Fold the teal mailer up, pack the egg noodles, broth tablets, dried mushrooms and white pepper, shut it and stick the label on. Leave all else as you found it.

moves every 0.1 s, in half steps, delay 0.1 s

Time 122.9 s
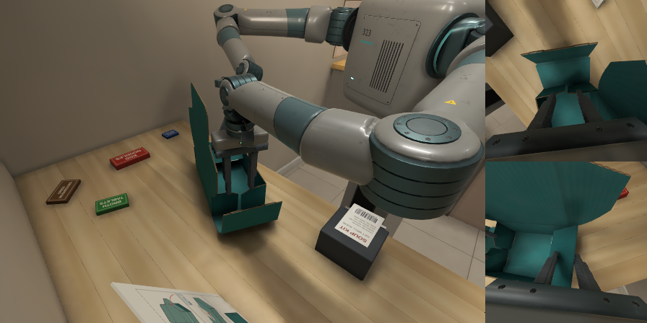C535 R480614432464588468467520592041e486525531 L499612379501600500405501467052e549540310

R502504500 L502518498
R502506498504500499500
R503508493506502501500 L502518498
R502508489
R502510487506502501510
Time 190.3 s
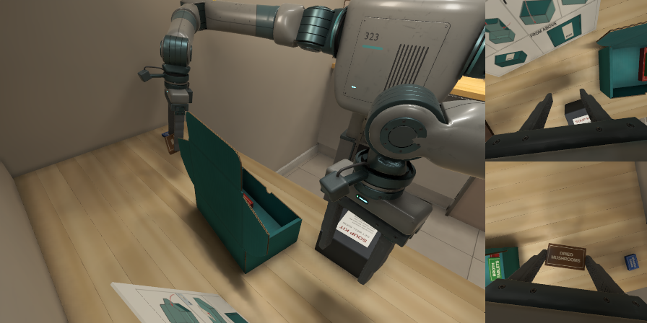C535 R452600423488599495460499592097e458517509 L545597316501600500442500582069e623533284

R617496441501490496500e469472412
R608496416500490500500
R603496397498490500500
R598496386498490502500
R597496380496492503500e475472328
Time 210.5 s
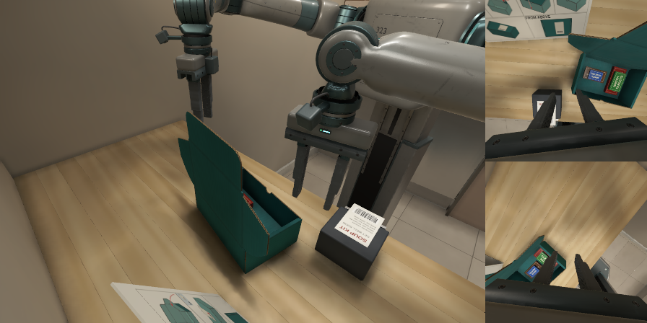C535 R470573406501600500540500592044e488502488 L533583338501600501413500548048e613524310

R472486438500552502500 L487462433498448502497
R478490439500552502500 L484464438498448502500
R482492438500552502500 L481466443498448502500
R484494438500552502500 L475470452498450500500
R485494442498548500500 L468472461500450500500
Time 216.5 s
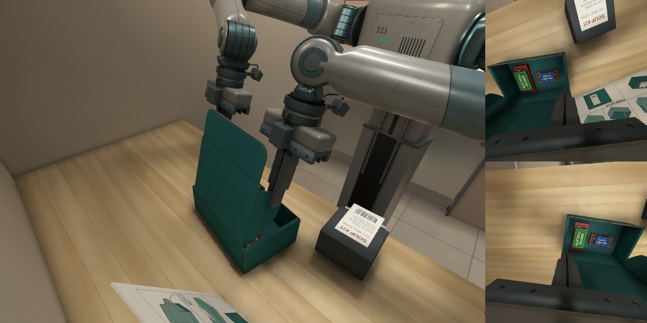C535 R484589388477596484555500416002e491497480 L515589342477596484558500419002e607532313

R526538521477500537500e496508509 L528538519475500537500
R526538521477498537500e496520499 L528540517474502535500
R524540520477496537500e494536491 L527540515474504535500
R524538518478496537526 L525540514474504533500
R519528513482498526500 L520528510481502526500
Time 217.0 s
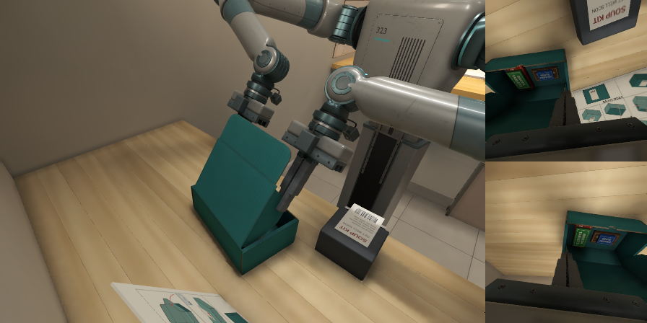C535 R488596391452582468556500417002e490501481 L520596345453582467557500418002e616541311

L512516508
hold
R507494505 L503502504
R526464519
R546432536500500498504e506450521
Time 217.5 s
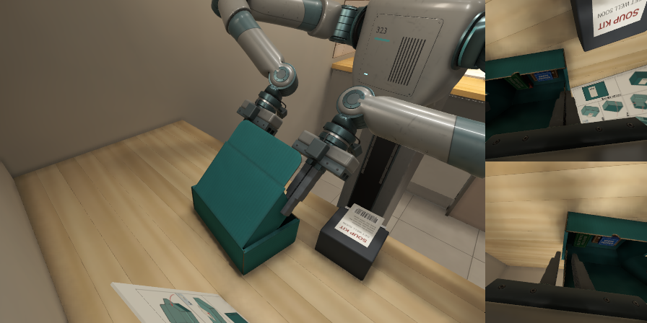C535 R490599393446575463556500417028e490504480 L522599346446575462557500418002e617545311

R541422557496500489500e500442563
R522434571492502477504e490454610
R498456576489502465500e486476643
R486472568486502456500e488494659
R486482545483502452500
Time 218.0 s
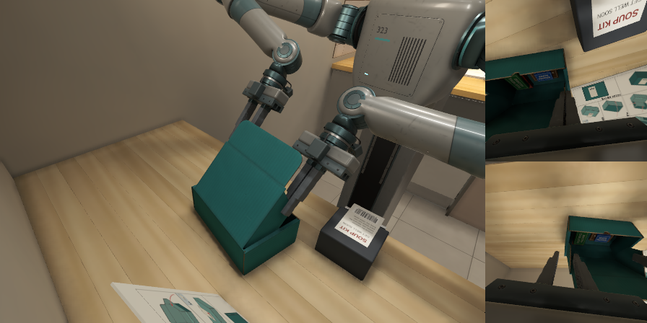C535 R495587404455580460555490417036e488496500 L522599346445575462557500418002e617545311

R492486524482504450500
R499488506482504450500
R502490498482504450503
R505490493480502451500e501522559
R505490493480502451500
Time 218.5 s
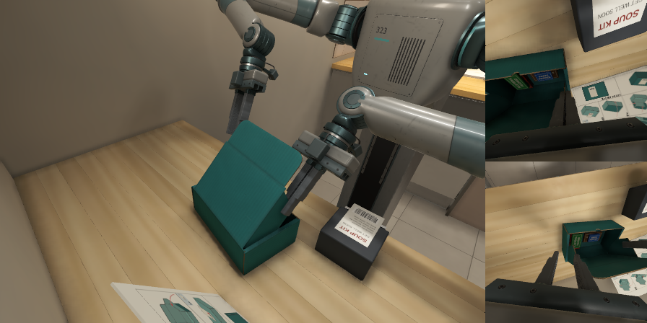C535 R494585408481585451545464419039e488499519 L522599346446575462557500418002e617545311

R503488493480504451500
R503486493480504451500
R502486491480504451500
R502484491480504451503
R503484493480504451500
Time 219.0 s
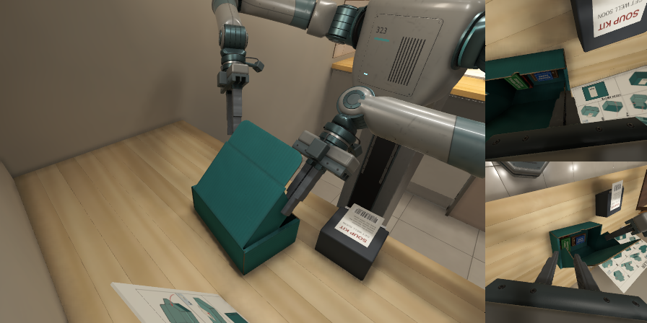C535 R494584406508580441527441424040e488506528 L522599346446575462557500418002e617545311

R503484493480504451500
R501484494480504451500
R501484494480502451503
R501482494480502451500
R501482494480502451500
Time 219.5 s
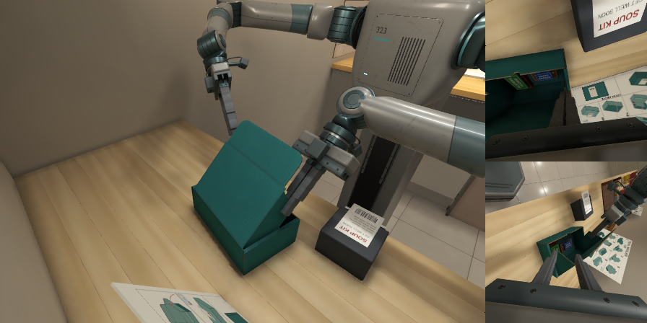C535 R494581405531566432503427431045e488521534 L522599346446575462557500418002e617545311

R503480493480504451500
R501480494480504451500
R499480494480504451500
R497480496482504450503
R497480496482502450500
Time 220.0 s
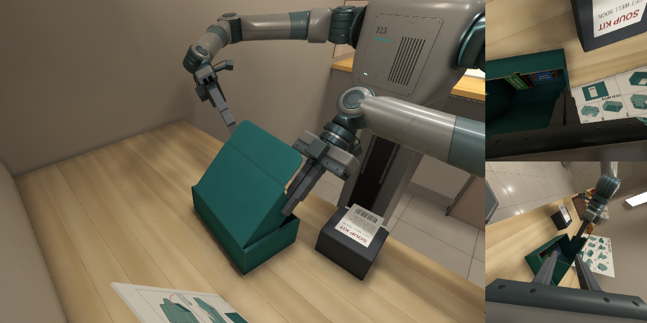C535 R494578403548544424476423441045e488536535 L522599346446575462557500418002e617545311

R497478494480504451500
R497478494480504451500
R495478495480504451500
R495480497480504449500
R493480497483502452503
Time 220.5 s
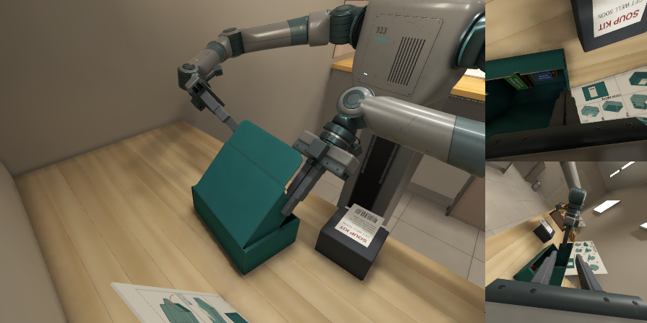C535 R492574402556517419450429451048e490548533 L522599346446575462557500418002e617545311

R496486499487502464500
R498490498
hold
hold
hold
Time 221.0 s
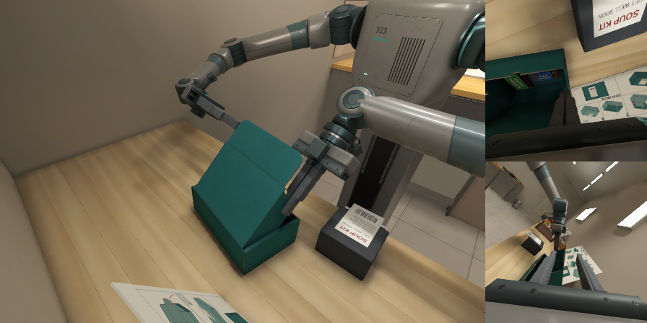C535 R491572402557500418437436456051e492554532 L522599346446575462557500418002e617545311

hold
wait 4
R504498497
hold
hold
hold
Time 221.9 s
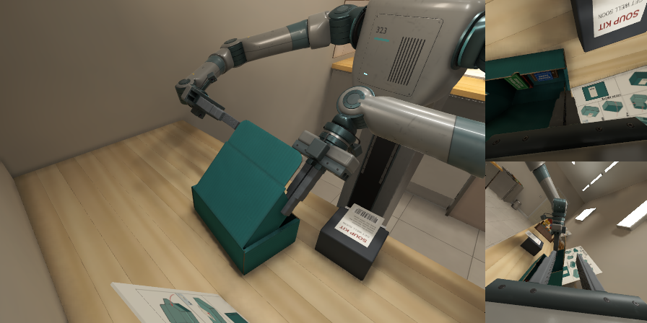C535 R491572402557500418437436456051e492554532 L522599346446575462557500418002e617545311

hold
R522500475498500502487
R539502450497498505475
R555504426e491510443
R558504422497496505500e492512436
R546502440
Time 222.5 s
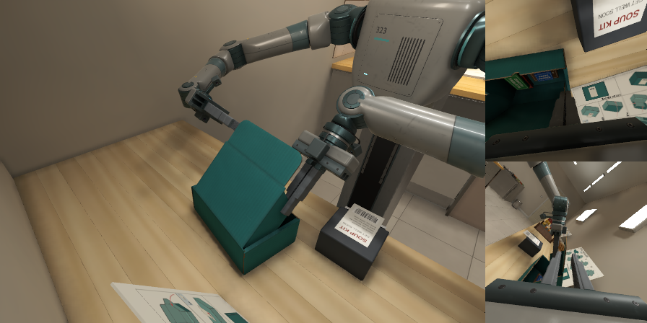C535 R498573393558500418438434457026e491556525 L522599346446575462557500418002e617545311

hold
hold
R504498499500500500474
hold
hold
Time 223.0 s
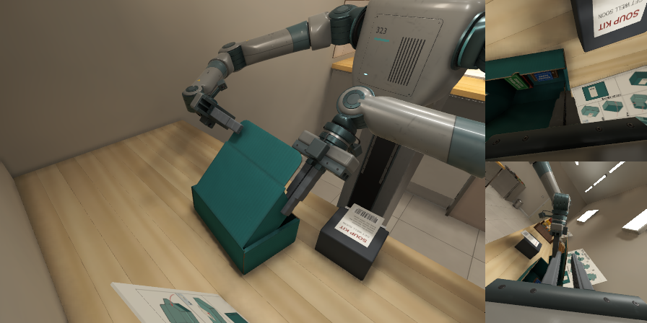C535 R501573388558500419439434456002e490556522 L522599346446575462557500418002e617545311

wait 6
R502498500500500502500
L500500502502500500526
hold
L501494506502498500500
L517470517
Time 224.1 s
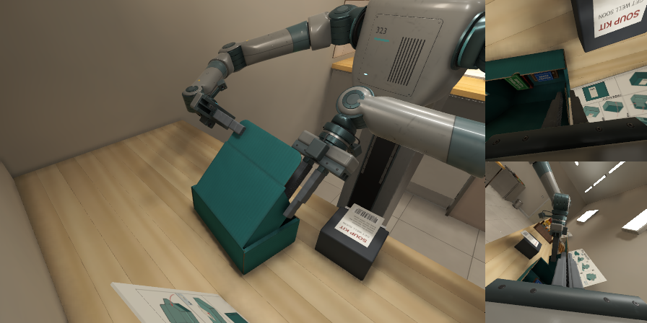C535 R501573388558500419439433457002e490557522 L522599346446575463557500418028e617545311

L538444527500498500500e493468497
L557430524500504498500
L566432506499510494508
L573446478498520488500
R504500501498500502500 L569462456499528484510
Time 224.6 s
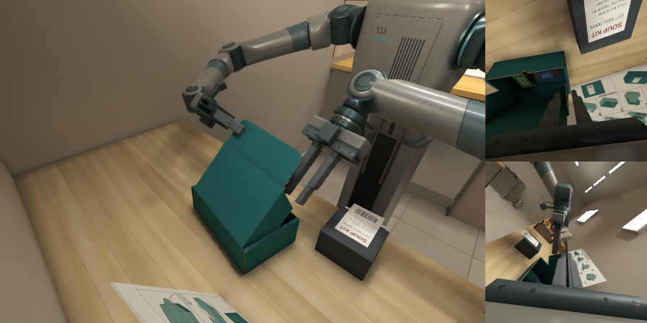C535 R501573388558500419439433457002e490557522 L530589349446576464555499416036e622538308

R509506502492500512500 L547474457498536480500
R511512506482500526500 L521484472500542478508
R516518509476500535500 L497490486497544476500
R516522511473500540500 L487494494497546476509e509466496
R514524512471500540500 L483494497497546476500e500466498
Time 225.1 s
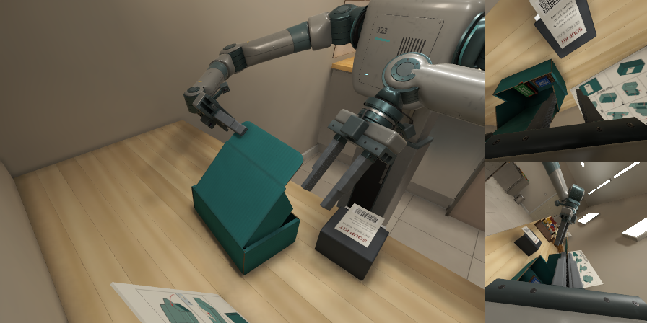C535 R502574389558500419448423463002e492560524 L536585343450583476532492405061e633530303

R514524512471500542500 L484494499499546476508e494464499
R512524510469500542500 L484494499499546476500
R512522508469500542500 L484494499499546476509
R512522508469500542500 L485492497497546476500
R512524508470500544500 L485492497498546478508
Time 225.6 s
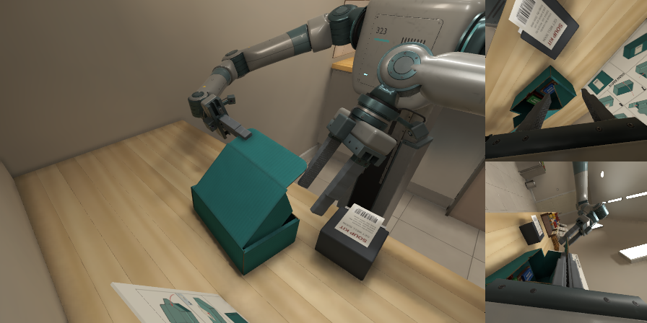C535 R504579391558500419472406480002e494566525 L532585342459591489499488401078e631524304

R512526508470500544500 L485490497498546478500
R513528504470500544500 L485490499500546478509
R513528504472498544500 L485490499499546476500
R513530502472498546500 L485488497500544478509
R511530502474498546500 L485488497500544478500
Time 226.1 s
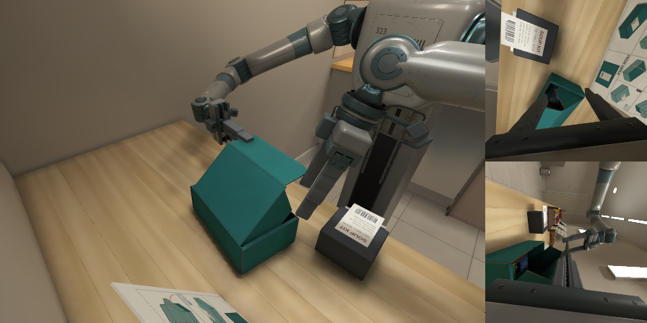C535 R506583393557498418498400501002e498573526 L529584341473596498466489407103e624521306

R510532498474500548500 L485488497500544478508
R506526499472500546500 L487488496499546476500
R504528497472500546500 L487488496499546476509
R500520500470500544500e512522486 L489492494497544476500
R500522500469500542500e513524485 L489492494497544476508
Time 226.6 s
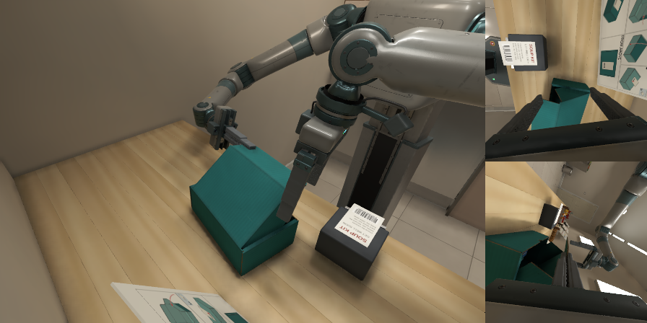C535 R506589392558500419527406519002e500578525 L526583340489599504438496422120e614518310

R500522500469500542500e513524485 L485494499497544476500
R498522498469500542500 L481494510498542478500
R498522498469500542500 L471498528497530484500
R495520497469500542500 L460500548
R495520497469500542500 L452502566
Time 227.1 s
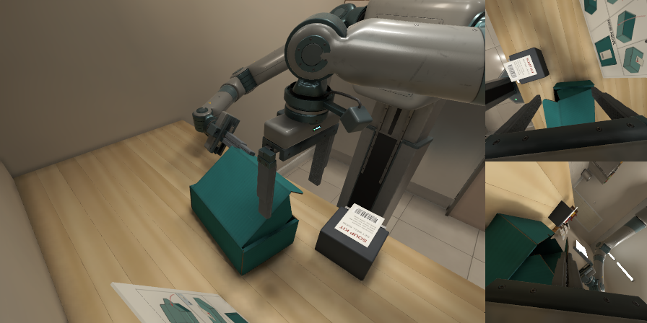C535 R506594392558500419552423537002e503582523 L522582342504600504420505441128e601517317

R495518495469500542500 L446502578
R495518495469502542500 L443504584
R493516495471502540500 L441504587
R497512496479502528500 L442504588
L445504584
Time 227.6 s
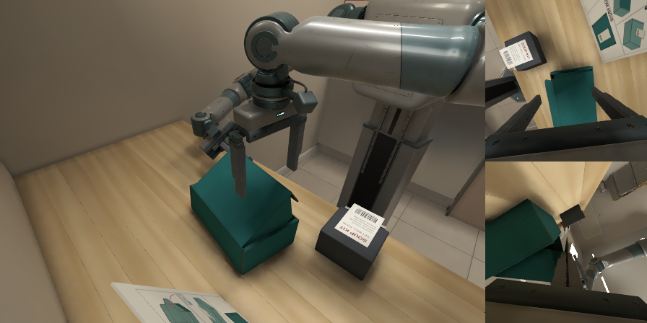C535 R504598391558500419570448550002e506587520 L511583357505600503419506442128e587517328

L461502562
R502498500 L478500537
R502498500498500502500
hold
hold
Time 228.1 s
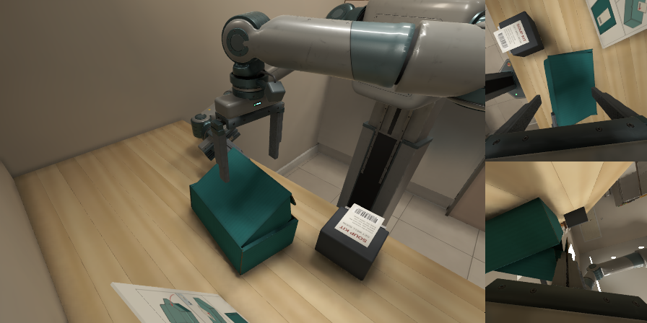C535 R504598391558500418572453551002e506588520 L504583366505600503419506442128e581517333

hold
hold
hold
L504498497
hold
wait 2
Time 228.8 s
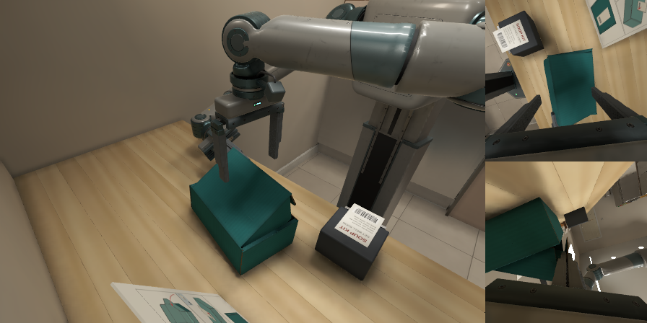C535 R504598391558500418572453551002e506588520 L504583366505600503419506442128e581517333

L504542501
L504582501498500502500
L507610503
L504604501499502504500e498552500
L502574500499502504500e502536500
L500542498
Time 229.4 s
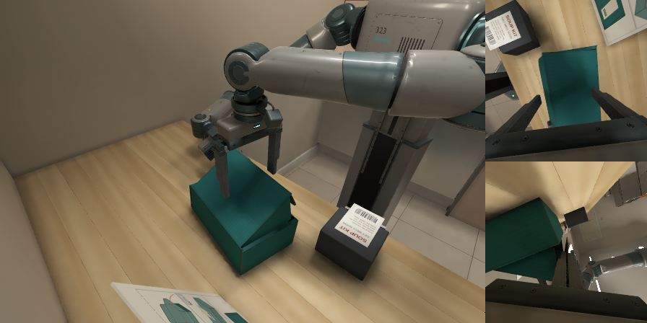C535 R504598391558500418572453551002e506588520 L504599366504600502419504442128e581526333

L500516498499500504500
hold
hold
L502500498498500500490
hold
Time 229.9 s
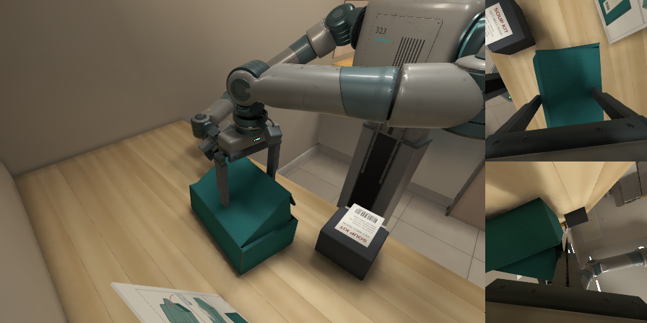C535 R504598391558500418572453551002e506588520 L504602366502600502418503442128e581527333

hold
hold
R509496502500496500512
R511494504
R506494511
